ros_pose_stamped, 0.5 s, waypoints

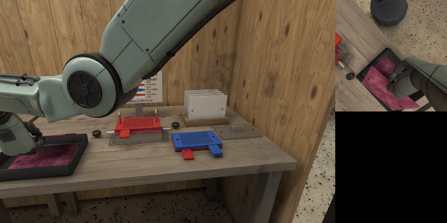R 769 -88 947, 51 -74 -43, -32 30 -90, 0, tips 21 52 147, 28 70 149, 5 68 149, -16 66 145. Base. Camera 158 280 1261, 32 -87 -37, -94 -35 0
pose: {position: {x: 0.7693, y: -0.0881, z: 0.9472}, orientation: {x: -0.290, y: 0.795, z: -0.516, w: 0.133}}
gripper: {position: 0.0000}
thumb: {thumb_x: 0.0206, thumb_y: 0.0521, thumb_z: 0.1471}
index: {index_x: 0.0275, index_y: 0.0697, index_z: 0.1495}
middle: {middle_x: 0.0054, middle_y: 0.0681, middle_z: 0.1490}
ring: {ring_x: -0.0159, ring_y: 0.0664, ring_z: 0.1445}
base: {forward: 0.0000, left: 0.0000, turn_left: 0.000}

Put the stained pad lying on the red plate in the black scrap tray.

pose: {position: {x: 0.7658, y: -0.0863, z: 0.9158}, orientation: {x: -0.311, y: 0.808, z: -0.485, w: 0.125}}
thumb: {thumb_x: 0.0206, thumb_y: 0.0511, thumb_z: 0.1471}
index: {index_x: 0.0275, index_y: 0.0696, index_z: 0.1505}
middle: {middle_x: 0.0054, middle_y: 0.0681, middle_z: 0.1500}
ring: {ring_x: -0.0159, ring_y: 0.0674, ring_z: 0.1445}
